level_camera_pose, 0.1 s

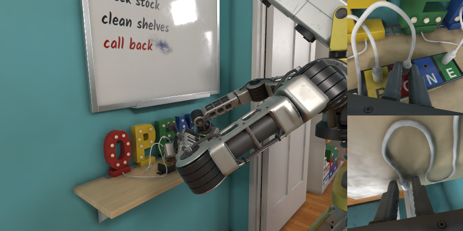R 202 365 1195, 47 75 46, -70 0 71, 21. L -15 332 935, -27 56 79, 94 0 33, 11. Camera 381, -1 17 98, 100 4 0
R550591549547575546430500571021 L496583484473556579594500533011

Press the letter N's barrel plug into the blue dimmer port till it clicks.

R550592549547575546430500571021 L496585483473556579594500533000
